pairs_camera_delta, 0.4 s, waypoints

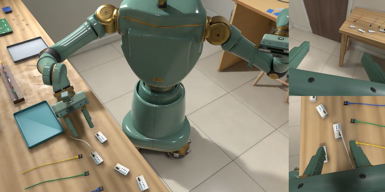R -214 115 897, 40 90 19, -78 44 -45, 52. L 407 -88 842, -48 84 -26, -79 -29 54, 110. Camera 809, 1 -71 -70

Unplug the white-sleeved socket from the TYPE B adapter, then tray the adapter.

R: position x=+10 y=+50 z=+7 rotation rx=+0.3 ry=-0.6 rz=+0.2 | L: position x=+0 y=-1 z=+0 rotation rx=-0.1 ry=+0.0 rz=+0.1
